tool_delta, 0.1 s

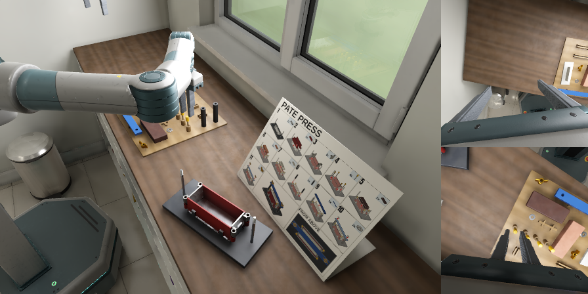R -122 691 944, 0 100 -1, -77 0 63, 28. L -558 503 1463, 0 100 0, 76 0 -65, 128. Base. Camera 795, 0 68 73, 100 0 0

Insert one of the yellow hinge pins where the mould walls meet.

R501501508 L500500500500500500500 B500500500
